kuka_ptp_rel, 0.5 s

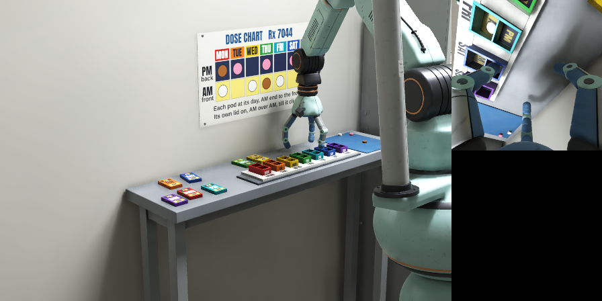R joints 14 35 99 3 39 -17, 487 -131 882, 0 0 -100, 100 1 0, 100, tips 0 -58 147, 50 29 146, -50 29 147. Torso joints 280. Base. Camera -861 1261 1416, 75 -60 -28, -63 -78 -2

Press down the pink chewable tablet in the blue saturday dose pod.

PTP_REL {A1 0.21, A2 0.61, A3 -0.55, A4 0.06, A5 -0.04, A6 -0.25}
GRIP(100.2)
